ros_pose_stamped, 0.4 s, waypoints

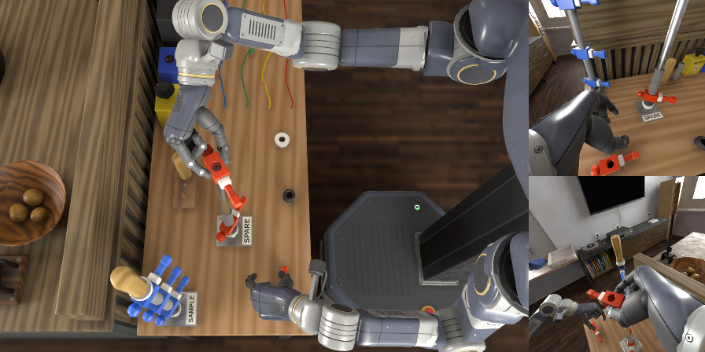R 559 23 1153, -48 56 -68, 76 65 0, 12, tips 17 26 124, 15 63 126, 7 44 64, -10 43 57, -21 42 52. L 463 157 835, 5 -54 -84, -100 -9 0, 28, tips 15 -17 125, 15 -77 125, 7 -43 74, -10 -41 66, -21 -39 60. Base. Camera 480 329 1920, -1 -35 -94, -100 0 1
right_pose: {position: {x: 0.5593, y: 0.0233, z: 1.1531}, orientation: {x: -0.384, y: -0.831, z: -0.169, w: 0.364}}
right_gripper: {position: 0.0124}
right_thumb: {thumb_x: 0.0167, thumb_y: 0.0265, thumb_z: 0.1240}
right_index: {index_x: 0.0151, index_y: 0.0633, index_z: 0.1257}
right_middle: {middle_x: 0.0068, middle_y: 0.0444, middle_z: 0.0637}
right_ring: {ring_x: -0.0098, ring_y: 0.0426, ring_z: 0.0568}
right_little: {little_x: -0.0214, little_y: 0.0418, little_z: 0.0515}
left_pose: {position: {x: 0.4633, y: 0.1570, z: 0.8353}, orientation: {x: 0.707, y: -0.647, z: 0.210, w: 0.192}}
left_gripper: {position: 0.0281}
left_thumb: {thumb_x: 0.0150, thumb_y: -0.0169, thumb_z: 0.1246}
left_index: {index_x: 0.0151, index_y: -0.0767, index_z: 0.1252}
left_middle: {middle_x: 0.0066, middle_y: -0.0432, middle_z: 0.0738}
left_ring: {ring_x: -0.0099, ring_y: -0.0406, ring_z: 0.0656}
left_little: {little_x: -0.0215, little_y: -0.0387, little_z: 0.0597}
base: {forward: 0.0000, left: 0.0000, turn_left: 0.000}

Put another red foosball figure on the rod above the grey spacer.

right_pose: {position: {x: 0.5603, y: 0.0224, z: 1.0830}, orientation: {x: -0.384, y: -0.831, z: -0.169, w: 0.365}}
right_gripper: {position: 0.0000}
right_thumb: {thumb_x: 0.0170, thumb_y: 0.0331, thumb_z: 0.1227}
right_index: {index_x: 0.0161, index_y: 0.0566, index_z: 0.1241}
right_middle: {middle_x: 0.0068, middle_y: 0.0443, middle_z: 0.0649}
right_ring: {ring_x: -0.0098, ring_y: 0.0424, ring_z: 0.0580}
right_little: {little_x: -0.0215, little_y: 0.0408, little_z: 0.0524}
left_pose: {position: {x: 0.4633, y: 0.1569, z: 0.8352}, orientation: {x: 0.707, y: -0.647, z: 0.210, w: 0.192}}
left_gripper: {position: 0.0282}
left_thumb: {thumb_x: 0.0146, thumb_y: -0.0172, thumb_z: 0.1245}
left_index: {index_x: 0.0149, index_y: -0.0761, index_z: 0.1252}
left_middle: {middle_x: 0.0066, middle_y: -0.0432, middle_z: 0.0739}
left_ring: {ring_x: -0.0099, ring_y: -0.0406, ring_z: 0.0650}
left_little: {little_x: -0.0213, little_y: -0.0387, little_z: 0.0598}
base: {forward: 0.0000, left: 0.0001, turn_left: 0.000}
